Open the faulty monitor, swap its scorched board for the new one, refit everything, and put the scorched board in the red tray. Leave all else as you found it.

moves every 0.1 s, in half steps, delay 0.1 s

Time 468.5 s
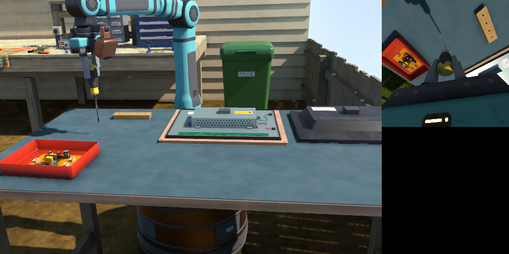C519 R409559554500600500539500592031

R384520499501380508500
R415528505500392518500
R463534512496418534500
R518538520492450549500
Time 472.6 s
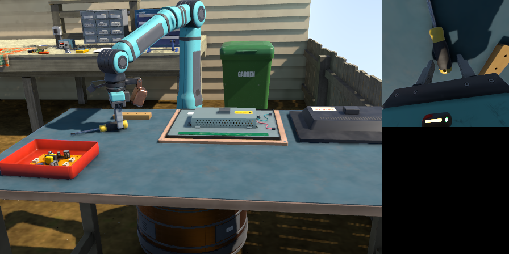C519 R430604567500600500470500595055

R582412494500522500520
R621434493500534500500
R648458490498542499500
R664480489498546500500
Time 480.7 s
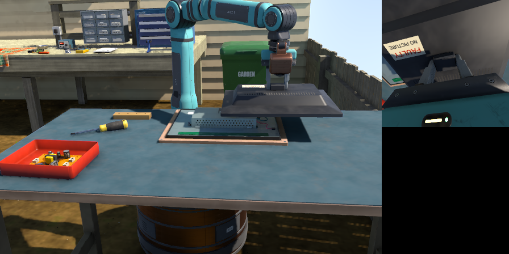C519 R565574560500600500599500487047

R328486523
R332490525
R340496524
R365516520
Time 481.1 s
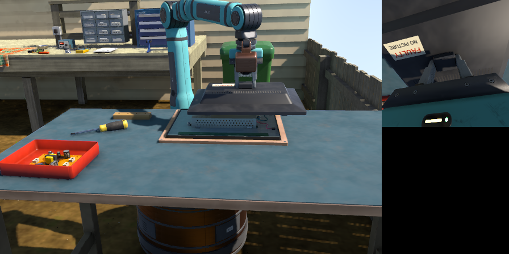C519 R538573563501600500599500487047

R407542514
R449558509
R478556503
R492538501
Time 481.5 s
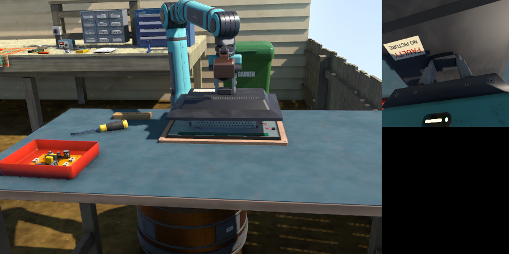C519 R526581565500600500599500486047

R496520503
R498506502
hold
hold
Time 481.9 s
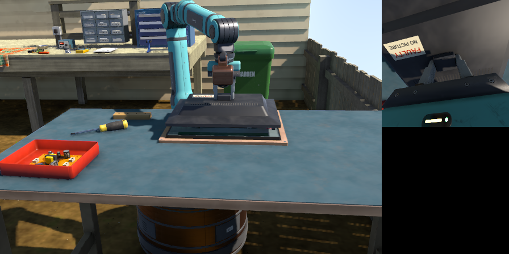C519 R526584565500600500599500486047

hold
hold
hold
R502496502
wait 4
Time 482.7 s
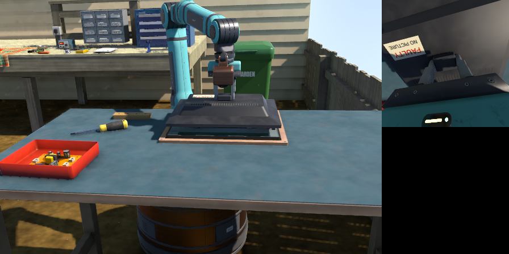C519 R526584565500600500599500486047

R498510502
R498524502
R498534502
R498532502
R498526502
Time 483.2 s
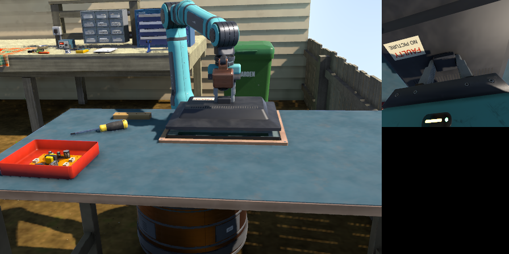C519 R526588565500600500599500486047

R500522502
R500512502
hold
hold
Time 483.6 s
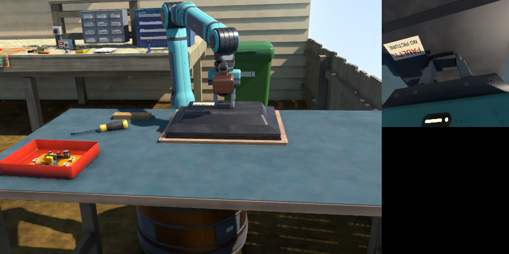C519 R526591565500600500599500486047

hold
R500504502500500500512
hold
hold
hold
